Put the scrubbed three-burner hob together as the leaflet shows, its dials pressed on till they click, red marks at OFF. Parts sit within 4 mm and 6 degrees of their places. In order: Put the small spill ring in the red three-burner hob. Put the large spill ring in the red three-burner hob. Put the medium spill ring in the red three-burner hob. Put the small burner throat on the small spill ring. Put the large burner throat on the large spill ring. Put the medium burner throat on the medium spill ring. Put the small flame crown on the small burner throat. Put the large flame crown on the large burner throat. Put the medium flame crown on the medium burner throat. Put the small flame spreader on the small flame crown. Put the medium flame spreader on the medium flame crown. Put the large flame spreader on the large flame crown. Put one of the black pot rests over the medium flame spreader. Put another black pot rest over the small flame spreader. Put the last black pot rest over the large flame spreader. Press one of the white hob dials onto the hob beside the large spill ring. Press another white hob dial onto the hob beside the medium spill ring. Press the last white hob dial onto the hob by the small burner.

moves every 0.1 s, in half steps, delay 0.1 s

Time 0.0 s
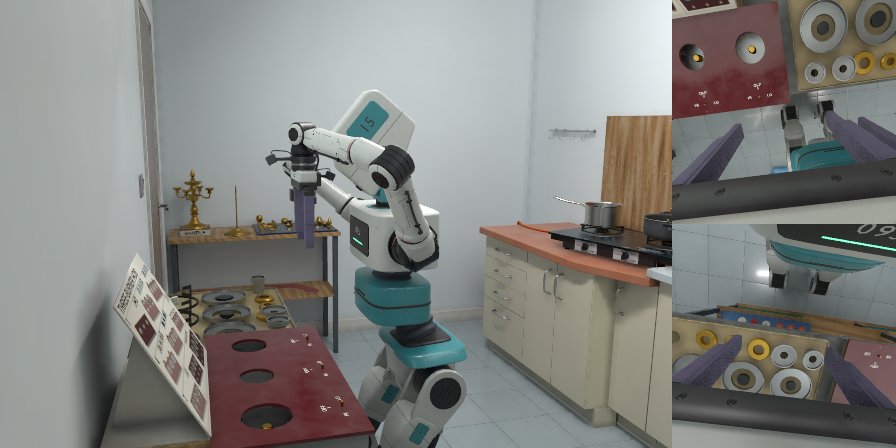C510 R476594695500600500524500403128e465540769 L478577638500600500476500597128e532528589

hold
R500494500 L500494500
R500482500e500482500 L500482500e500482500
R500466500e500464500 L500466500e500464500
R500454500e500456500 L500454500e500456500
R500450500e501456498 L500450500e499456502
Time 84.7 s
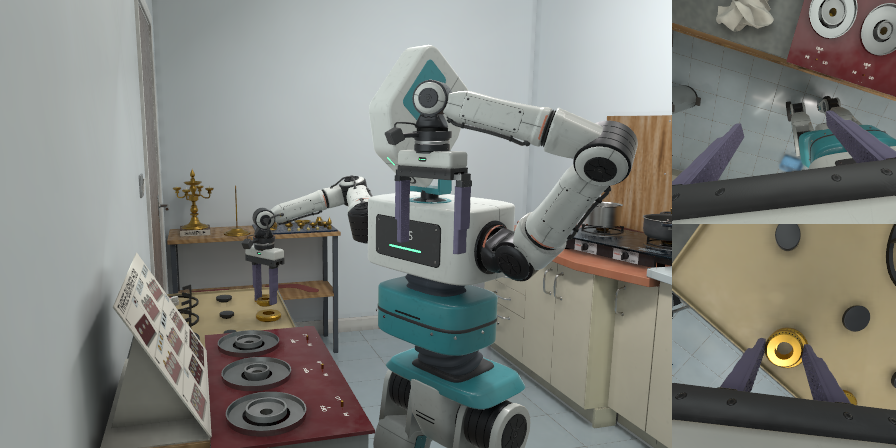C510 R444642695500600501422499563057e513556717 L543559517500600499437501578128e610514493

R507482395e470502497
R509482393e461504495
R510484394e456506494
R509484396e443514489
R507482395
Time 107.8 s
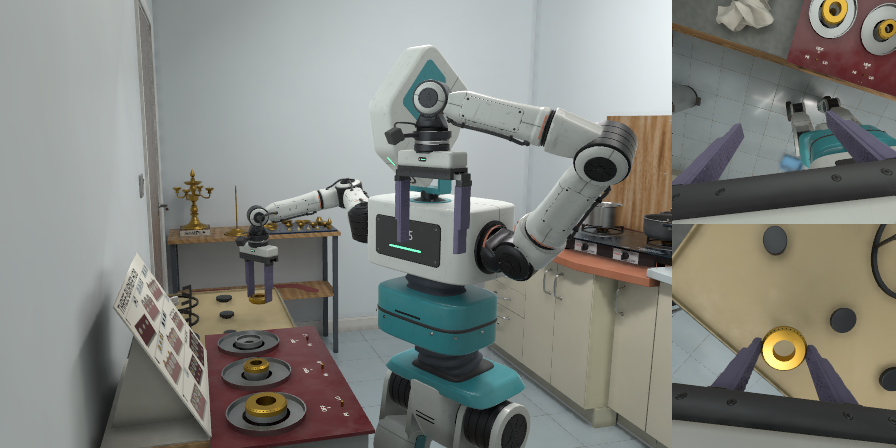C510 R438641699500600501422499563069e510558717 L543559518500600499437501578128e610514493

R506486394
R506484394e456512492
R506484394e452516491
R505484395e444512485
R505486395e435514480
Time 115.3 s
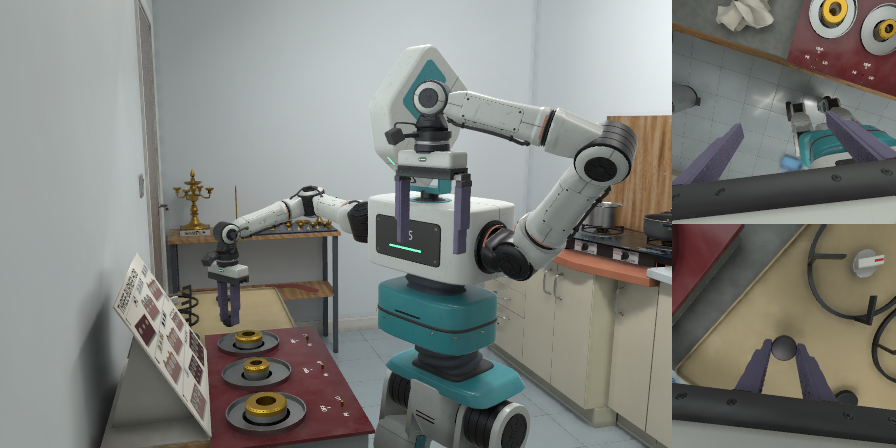C510 R421647666500600500422500563038e481564707 L543559517500600500437501578128e610514492

R524462425
R528456413
R530452407
R530454405
R531458403
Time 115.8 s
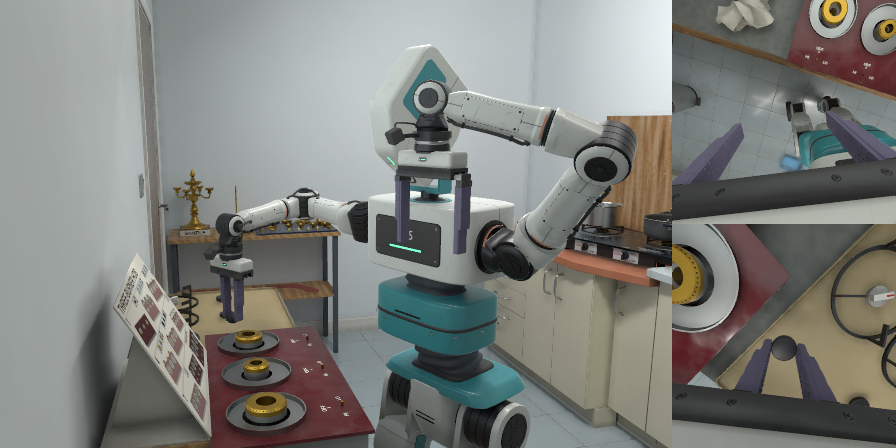C510 R427637646500600500422499563038e475565704 L543559517500600500437501578128e610514492

R533462402
R534470400
R535482396
R535492396
R535496396e445510420
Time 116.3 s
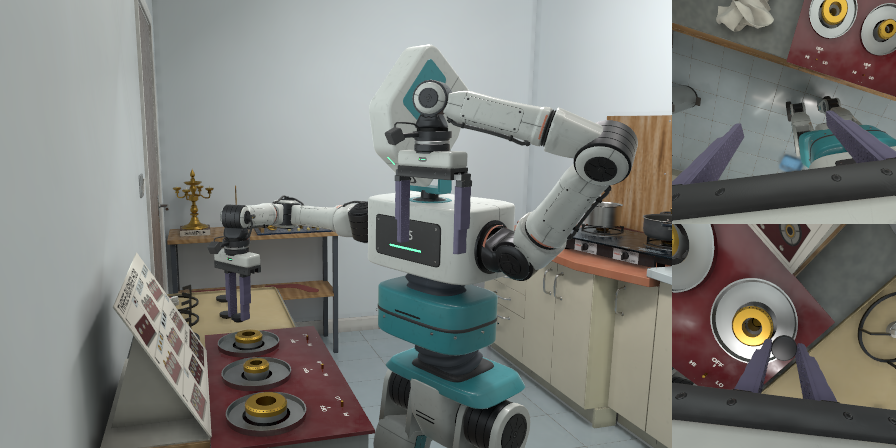C510 R436628619500600501422500563038e460571689 L543559518500600499437501578128e610514492

R533498394
R533500394
R535502396
R535500396
R535500396
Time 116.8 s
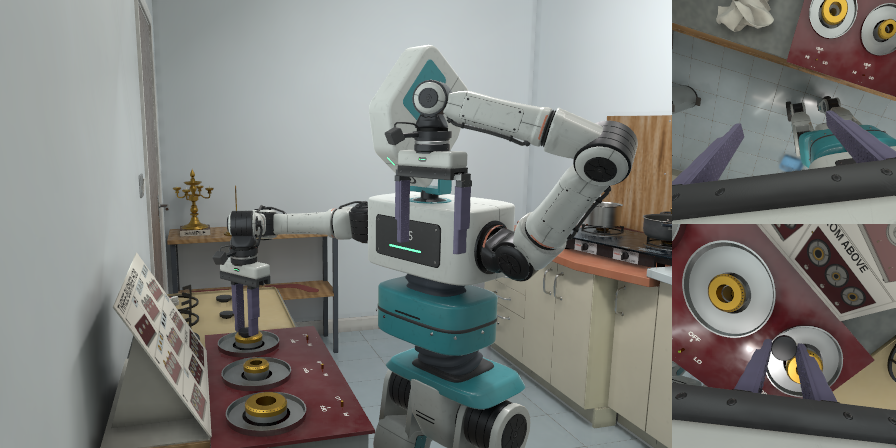C510 R446628590500600501422500563038e446574663 L543559517500600499437501578128e610514493

R533502397
R528502413
R521500436
R511498466
R503500490
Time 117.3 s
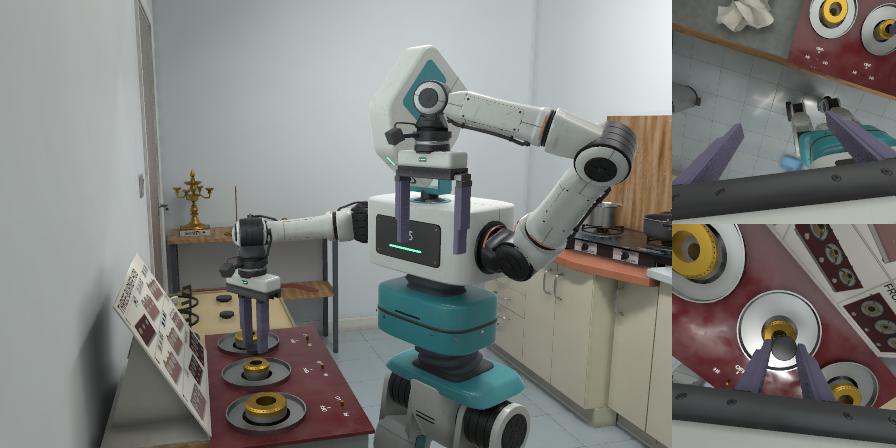C510 R454628565500600501422500563038e443576637 L543559517500600499437501578128e610514493

hold
hold
hold
hold
R499514502
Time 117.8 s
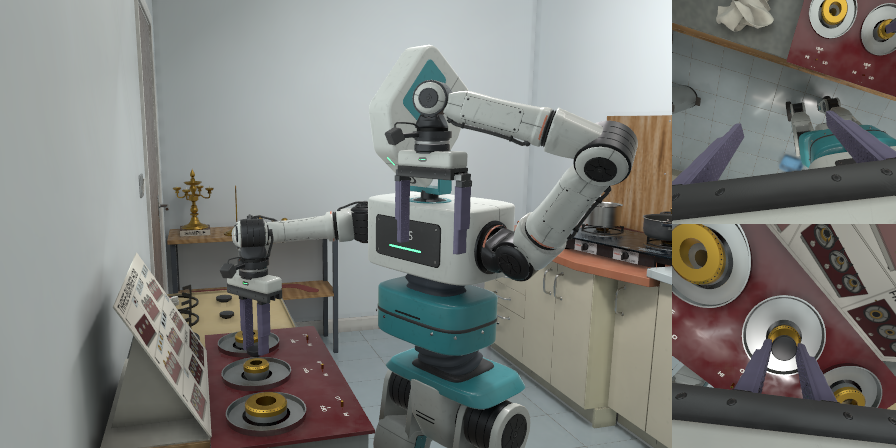C510 R454628564500600500422500563038e443576636 L543559517500600500437501578128e610514493

R500530503
R500530503
R500522500
R500512500
hold
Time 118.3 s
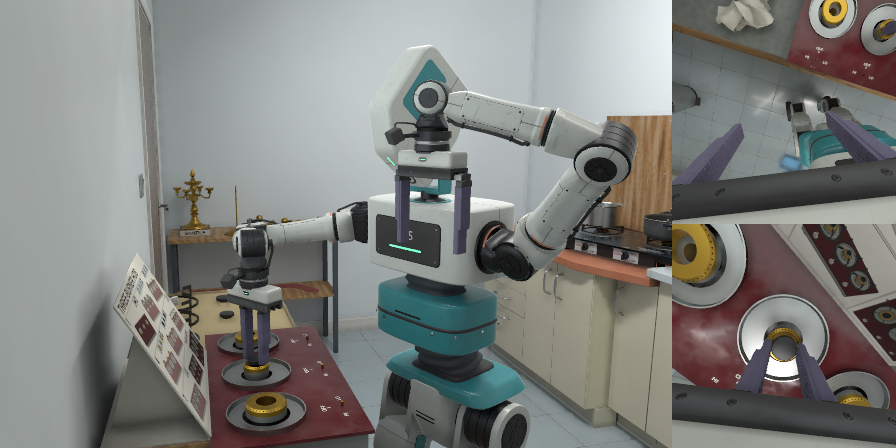C510 R454634564500600500422500563038e443578637 L543559517500600500437501578128e610514493

hold
R500500500500500500519
hold
hold
hold
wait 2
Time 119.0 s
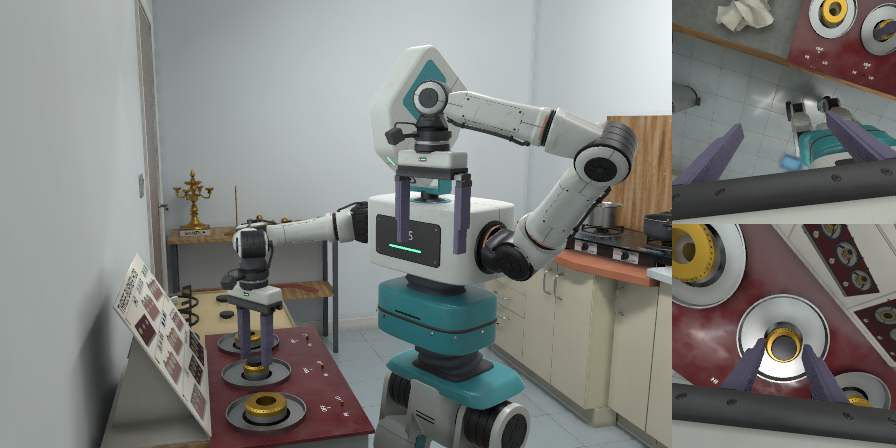C510 R454634564500600500422500563057e443579637 L543559517500600500437501578128e610514493

R500496500500500500511
R500478500
R499460504
R493456525
R485464549
